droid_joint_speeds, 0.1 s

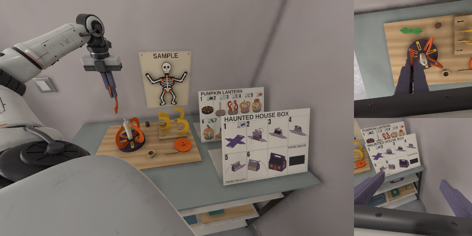R joints 78 104 -15 112 -48 89 7, 311 -353 512, 69 46 -57, 48 -87 -12, 128. L joints 52 108 -33 86 -85 109 42, 259 653 297, 1 10 -100, 85 -52 -4, 4. Torso joints 401. Base. Head 47 36. Camera 130 65 536, 55 60 -59, 74 -68 0

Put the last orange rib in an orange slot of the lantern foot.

[0.00, 0.00, 0.02, 0.01, 0.00, 0.01, 0.02, 0.00, -0.14, 0.43, -0.81, 0.54, 0.11, -0.87, 1.76, 1.00, 0.000, 0.000, 0.000, 0.00, 0.00, 0.00]
